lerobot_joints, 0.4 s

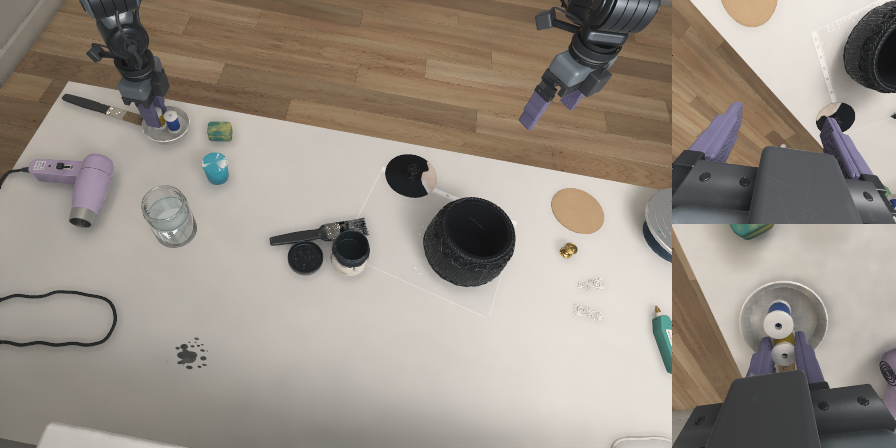R joints 1 88 -114 88 23 0 41, -78 -615 38, 0 0 -100, 76 -65 0, 26. L joints 10 -6 -38 103 4 -115 35, 391 -20 220, 0 0 -100, 0 -100 0, 94. Torso joints 535. Base. Camera 659 -675 799, -38 30 -88, 51 86 8
{"right_j1.pos": 1.3, "right_j2.pos": 88.1, "right_j3.pos": -113.6, "right_j4.pos": 88.1, "right_j5.pos": 22.5, "right_j6.pos": -0.1, "right_j7.pos": 41.0, "right_grip.pos": 28, "left_j1.pos": 10.5, "left_j2.pos": -6.1, "left_j3.pos": -38.4, "left_j4.pos": 103.3, "left_j5.pos": 4.2, "left_j6.pos": -115.2, "left_j7.pos": 35.0, "left_grip.pos": 100, "t1.pos": 534.5, "forward.pos": 0.0, "left.pos": 0.0, "turn_left.pos": 0.0}

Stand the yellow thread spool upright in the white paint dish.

{"right_j1.pos": 1.2, "right_j2.pos": 87.4, "right_j3.pos": -113.6, "right_j4.pos": 87.4, "right_j5.pos": 22.6, "right_j6.pos": -0.1, "right_j7.pos": 41.3, "right_grip.pos": 45, "left_j1.pos": 10.4, "left_j2.pos": -6.0, "left_j3.pos": -38.4, "left_j4.pos": 103.4, "left_j5.pos": 4.2, "left_j6.pos": -115.2, "left_j7.pos": 35.0, "left_grip.pos": 100, "t1.pos": 534.5, "forward.pos": -0.1, "left.pos": -0.2, "turn_left.pos": 0.0}
